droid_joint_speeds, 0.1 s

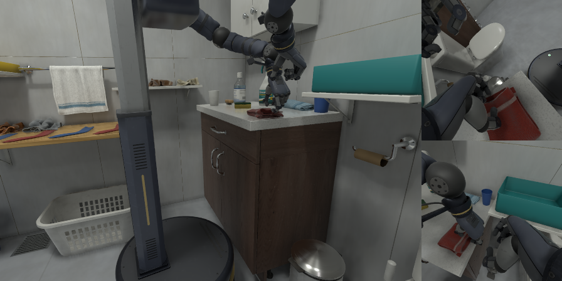R joints 49 80 -102 128 -13 -28 124, 366 -227 1002, 4 50 -87, 100 -8 0, 16, tips 17 25 107, 17 68 108, 7 44 74, -10 40 66, -22 39 59. L joints 57 -5 -99 65 67 -59 -20, 405 -126 894, 3 39 -92, 8 92 39, 19, tips 17 -23 106, 17 -71 108, 7 -44 74, -10 -40 66, -21 -39 60. Torso joints 900. Base. Camera -162 -812 1000, 38 89 -26, 91 -41 -3

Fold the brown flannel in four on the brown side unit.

[0.06, 0.02, -0.01, 0.06, 0.11, -0.03, -0.09, 0.83, 0.000, 0.000, 0.000, 0.000, 0.000, 0.000, 0.000, 0.000, 0.000, 0.000, 0.000, 0.000, 0.000, 0.000, 0.000, -0.07, 0.32, 0.42, 0.53, -0.09, -0.04, -0.05, 0.80, 0.000, 0.000, 0.000, 0.000, 0.000, 0.000, 0.000, 0.000, 0.000, 0.000, 0.000, 0.000, 0.000, 0.000, 0.000, -0.019, 0.000, 0.000, 0.00]
